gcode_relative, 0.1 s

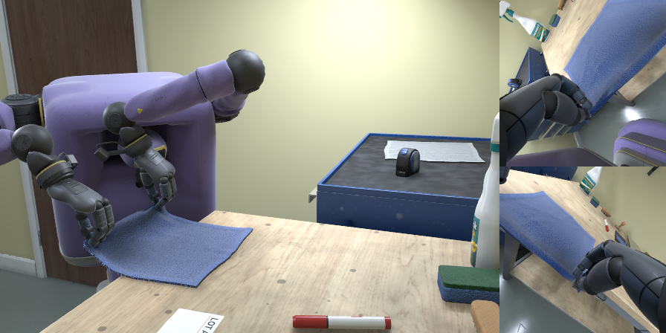R 488 -132 54, 1 1 -100, 70 72 2, 0, tips 17 31 107, 26 46 107, 7 46 107. L 336 17 56, -26 4 -96, -69 -71 16, 0, tips 16 -36 106, 26 -47 107, 7 -47 107. Camera 1356 -150 390, -90 35 -25, 36 93 -3

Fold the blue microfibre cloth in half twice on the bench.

T1 G91 G1 X10.9 Y10.9 Z8.4 A-0.9 B0.8 C0.0 S0.0
T2 G91 G1 X10.7 Y10.9 Z8.0 A0.7 B-0.5 C0.0 S0.0
